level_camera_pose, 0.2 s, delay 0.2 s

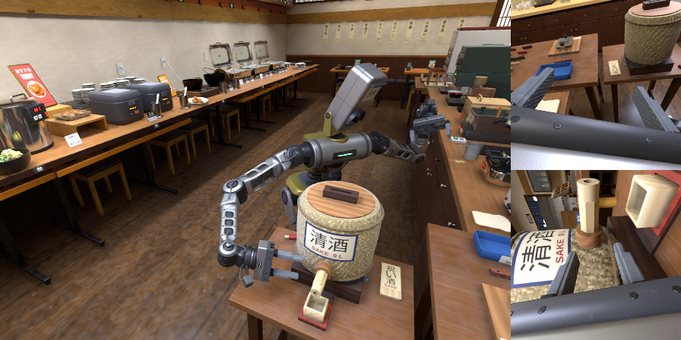R 104 624 586, 98 15 -14, -17 97 -18, 49. L 688 389 1019, -38 30 -88, -80 37 47, 110. Base. Camera 1446, -1 45 89, 100 3 0
R526656397598515486483597482049 L672597505462530412420537547110 B500500500

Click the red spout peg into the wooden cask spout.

R519657407595531498470588462049
